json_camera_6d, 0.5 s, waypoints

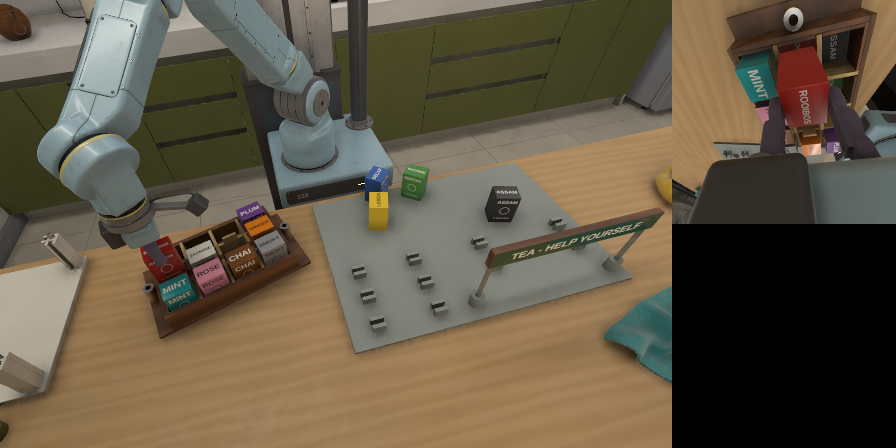R -289 52 564, 5 69 73, -52 -60 61, 37. Base. Camera 555, -6 -69 -72
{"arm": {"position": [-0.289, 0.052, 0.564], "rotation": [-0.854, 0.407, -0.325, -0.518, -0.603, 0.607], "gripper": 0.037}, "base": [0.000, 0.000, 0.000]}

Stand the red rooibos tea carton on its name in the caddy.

{"arm": {"position": [-0.288, 0.075, 0.591], "rotation": [-0.854, 0.406, -0.324, -0.517, -0.604, 0.607], "gripper": 0.034}, "base": [0.000, 0.000, 0.000]}
